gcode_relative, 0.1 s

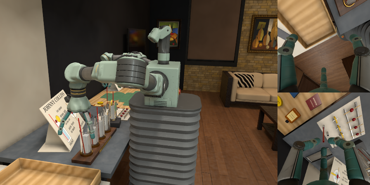R 558 -531 225, 0 0 -100, -50 87 0, 25, tips 0 -19 147, 19 11 146, -18 11 147. L 320 438 272, 0 0 -100, 0 -100 0, 142, tips 0 82 147, 71 -41 147, -71 -41 147. Base. Camera -93 1225 670, 20 -94 -26, -98 -21 1

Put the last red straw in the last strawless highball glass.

T1 G91 G1 X0.2 Y0.6 Z-4.6 A0.0 B0.0 C0.0 S17.2
T1 M100 (thumb) 0.0 1.9 0.0
T1 M100 (index) -1.3 -0.7 0.1
T1 M100 (middle) 1.2 -0.6 0.1
